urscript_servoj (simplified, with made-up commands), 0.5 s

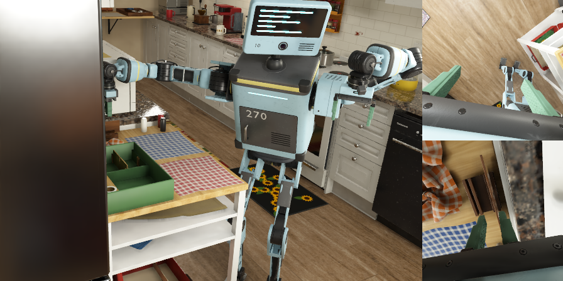R joints 128 109 -94 83 -95 98 -166, 241 -736 113, 0 1 -100, -65 -76 -1, 24. L joints 23 125 25 117 131 -92 36, 350 357 326, 0 0 -100, 0 -100 0, 110. Torso joints 429. Base. Camera 1952 424 848, -86 -32 -39, -37 93 6
right: servoj([2.2277, 1.9021, -1.6427, 1.4514, -1.6571, 1.7089, -2.8899])
right: rq_move(199)
left: servoj([0.3989, 2.1769, 0.4423, 2.0342, 2.2887, -1.6112, 0.6270])
left: rq_move(0)
set_torso([0.429])
set_base([0.000, 0.000, 0.0000])

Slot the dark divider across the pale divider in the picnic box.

right: servoj([2.2372, 1.9150, -1.6474, 1.4494, -1.6694, 1.7043, -2.9285])
left: servoj([0.4033, 2.1777, 0.4442, 2.0320, 2.2911, -1.6150, 0.6266])
set_torso([0.427])
